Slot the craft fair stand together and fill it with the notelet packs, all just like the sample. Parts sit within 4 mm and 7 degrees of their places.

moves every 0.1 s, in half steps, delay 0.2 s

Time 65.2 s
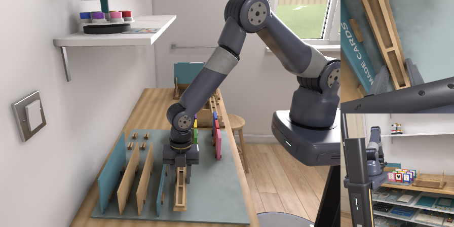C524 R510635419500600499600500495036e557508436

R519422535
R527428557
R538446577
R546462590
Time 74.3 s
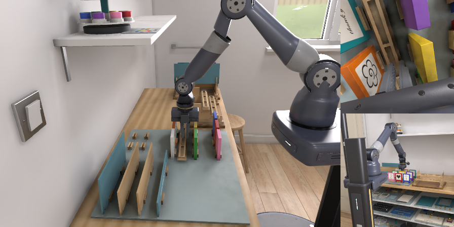C524 R517634489500600499600500493010e560503479

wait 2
R502498502
hold
R502500500
hold
R502502500
R502512500
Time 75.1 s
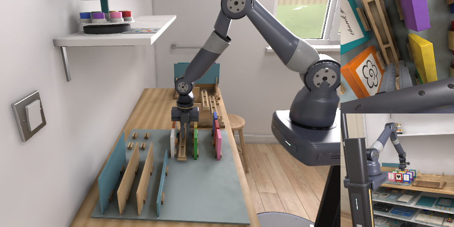C524 R517634489500600499600500493010e560503479

R502522500
R502522500
R502516500
R502508500
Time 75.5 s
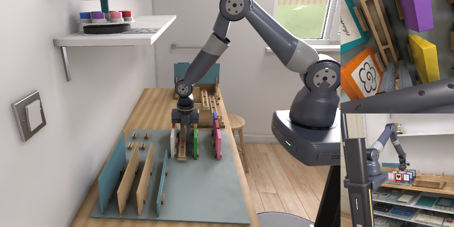C524 R517637489500600499600500493010e558505480

hold
hold
R502498500500500500490
hold
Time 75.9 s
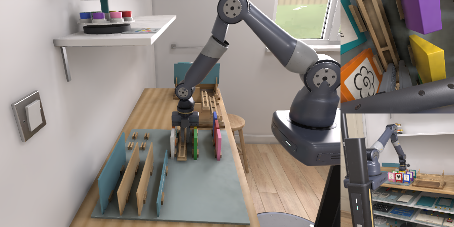C524 R517639489500600499600500493010e557507480

hold
hold
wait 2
R500484500
R500466500
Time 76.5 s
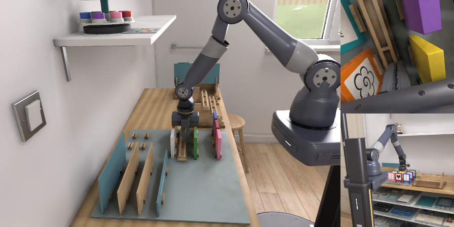C524 R517639490500600499600500493005e557507480

R502448498
R502436498
R502426500
R502420502
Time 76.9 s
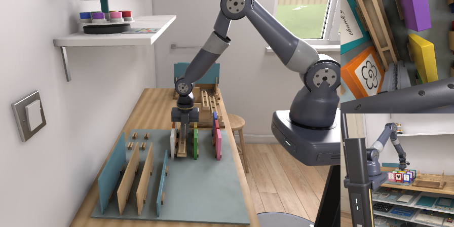C524 R517633489500600499600500493005e560502479

R505418505
R510418512
R524422530
R537432548
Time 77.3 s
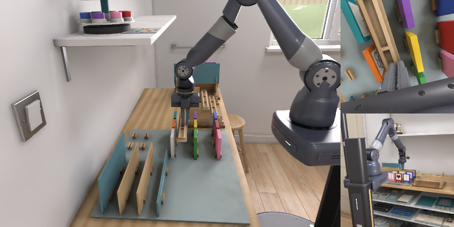C524 R517616490500600499600500493005e569492477

R548444566
R556456580
R559470588
R554482592
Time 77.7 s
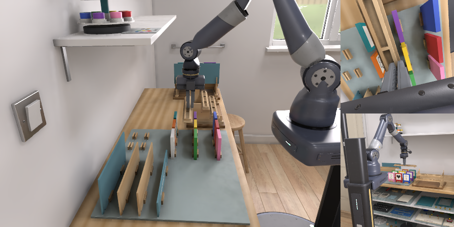C524 R524601499499600499600500493005e581484479

R546496594
R539504599
R530514602
R522518603
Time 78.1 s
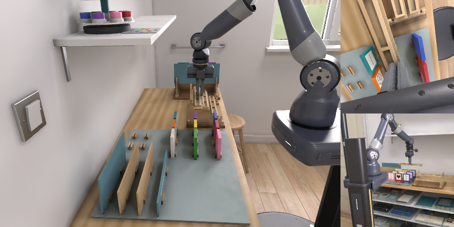C524 R535597519499600499600501493005e589482486

R514522603
R508524604
R500526603
R496526601
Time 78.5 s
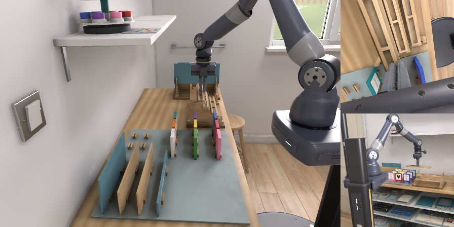C524 R540601542500600499600500493005e588488499

R495522584
R495520568
R497514544
R499508520
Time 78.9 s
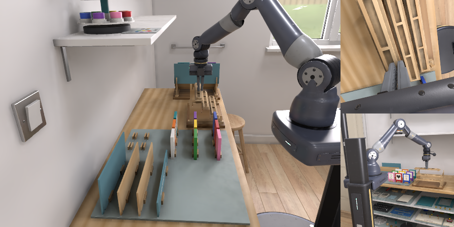C524 R539606563500600498600500493005e585499512

R499502506
hold
hold
hold
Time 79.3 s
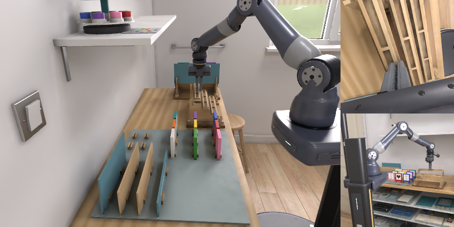C524 R538609570500600499600500493005e584504516

hold
hold
R501498496
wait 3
R500502498
R500506498502500502500
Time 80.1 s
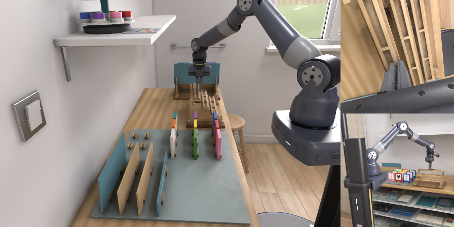C524 R538609570500600499600500493005e584504516

R500510500
R502508500
R502508500
R500506498
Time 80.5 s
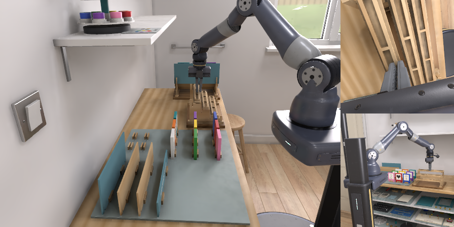C524 R538611570499600500600501493005e584504516

R500504498
R500502498
R502500498
hold
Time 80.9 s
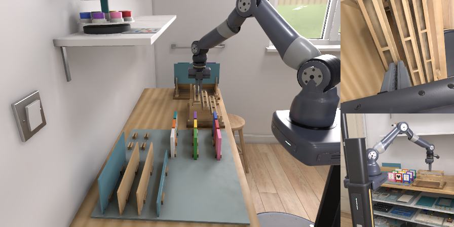C524 R538612570499600500600501493005e583505517

R502500498502500500500
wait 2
R500500500502500500510
R500500500502500500505
hold
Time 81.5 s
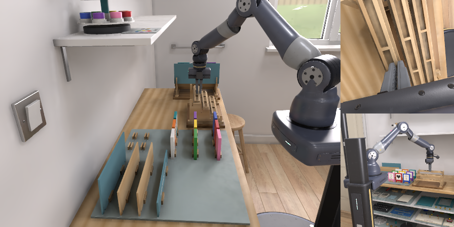C524 R538612570498600500600502492005e583505517

R502498498
hold
hold
hold
R500490498
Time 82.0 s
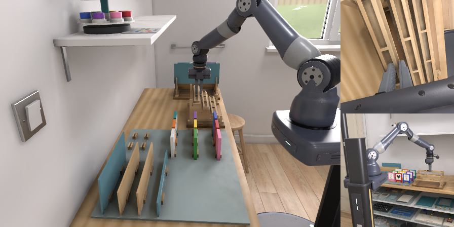C524 R538612570498600500600502492010e583505517

R500480498
R499478494
R496478485500500500509
R488482464
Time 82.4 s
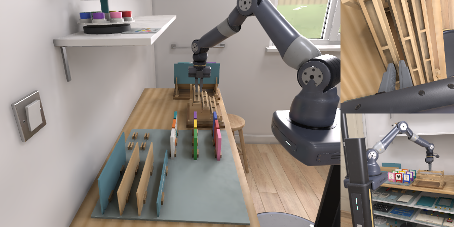C524 R538610570498600500600502492010e584504516

R478484444
R470488422
R464490409
R461492401
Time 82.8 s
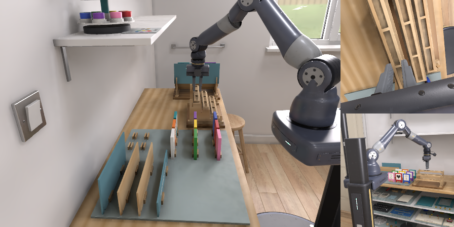C524 R535606560498600500600502492019e583500511

R461496401498500500500
R461502401
R461506401
R463510403
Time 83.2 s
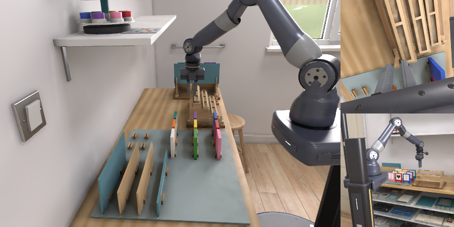C524 R526606539499600500600501492019e580494500

R461514401
R463518403
R463520401
R461522401
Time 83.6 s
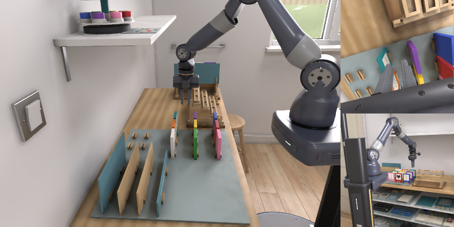C524 R518608518499600500600501492019e575493490

R461520403
R461518403
R463514403498500500500
R463508403
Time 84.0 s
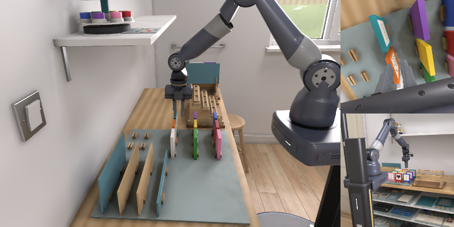C524 R509613496499600500600501492019e568494480

R463504403
R463500403
R463498403
R462496405
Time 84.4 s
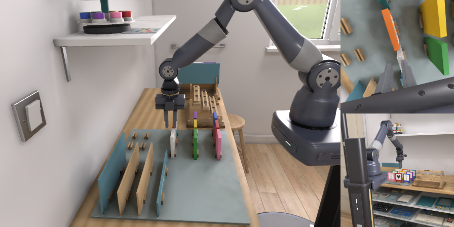C524 R501615474500600500600500492019e563497469

R462498405
R461500401
R463506403
R463508403
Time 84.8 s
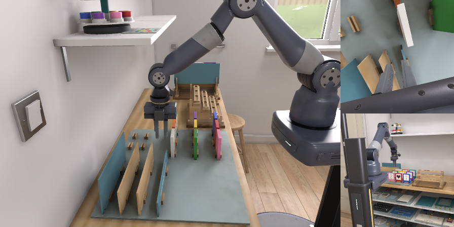C524 R493615453500600500600500492019e559501458

R462508407
R468508420
R475508437
R486506461498500500500
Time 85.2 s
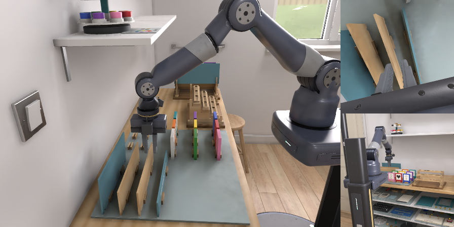C524 R485617432500600500600500492019e554509447

R495504481
R499500496
hold
hold
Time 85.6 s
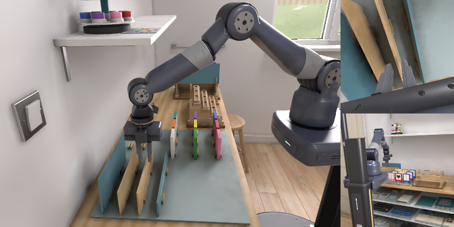C524 R482618424500600499600500493019e551515442

hold
hold
hold
R503498505
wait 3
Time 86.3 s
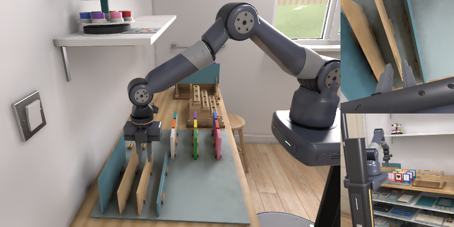C524 R482618424500600499600500493019e551515442

R502516500
R500532500
R500532500
R502518502
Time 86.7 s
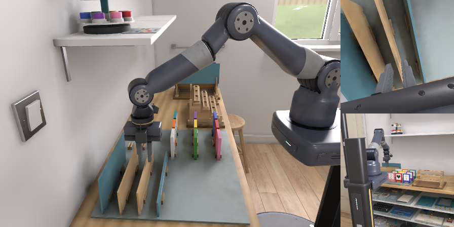C524 R482620424500600499600500493019e551515442

R504508503
hold
hold
R502498500500500500481
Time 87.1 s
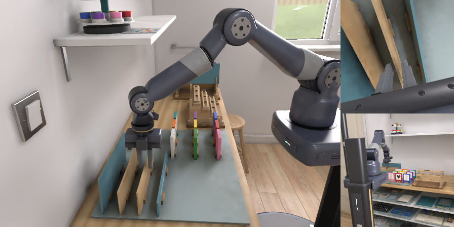C524 R482625424500600499600500493019e550518442

hold
hold
hold
hold
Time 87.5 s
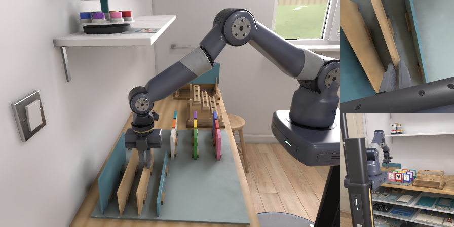C524 R482625424500600499600500493005e550518442

hold
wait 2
R502478502
R502458500
R506446499
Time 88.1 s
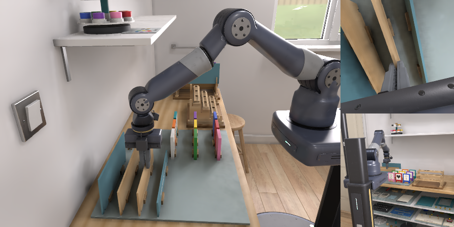C524 R482625424500600499600500493004e550518442

R513442496
R534440489
R557442483
R579444484
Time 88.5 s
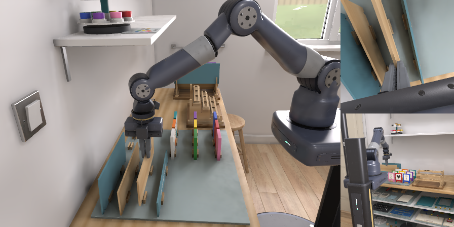C524 R484613423500600499600500492004e553512442

R592448492
R598452505
R600456520
R596462535
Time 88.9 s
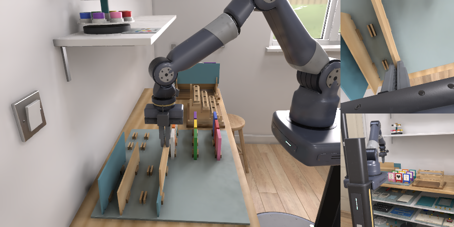C524 R501602421500600499600500493004e566496442

R592468547
R584478560
R580486567
R573494574
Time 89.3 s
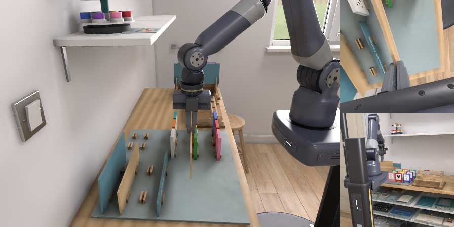C524 R521594429500600499600500493004e582482447

R567498577
R560502582
R555504588
R550504591
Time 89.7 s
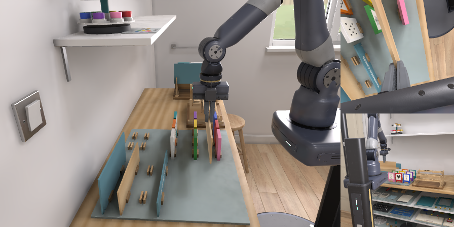C524 R536593445500600498600500492004e594475454

R544506592
R540506593
R535504597
R531502598
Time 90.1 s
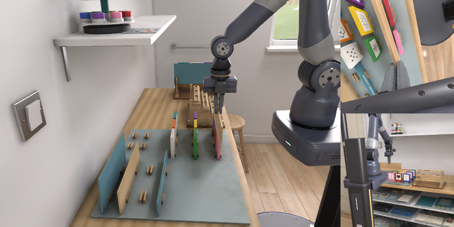C524 R547595465500600498600500492004e601472461

R527500599
R523498601
R517498600
R512500601
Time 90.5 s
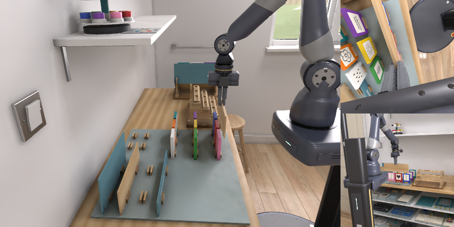C524 R553595486500600498600500492004e604472468

R508500604
R504496604
R500496605
R496496605
